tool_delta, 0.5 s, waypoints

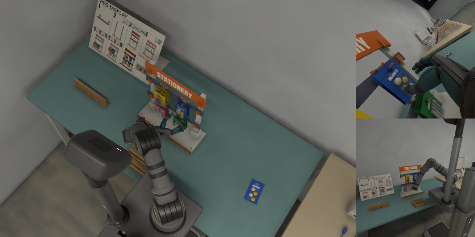R 50 1452 692, 63 0 78, 78 3 -63, 43, tips 12 11 105, 21 67 105, 6 67 106. Base. Camera 2453, 3 90 43, 100 -4 0

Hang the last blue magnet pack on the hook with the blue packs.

R480625466437537555505t500498500i500503500m500503500 B501499500
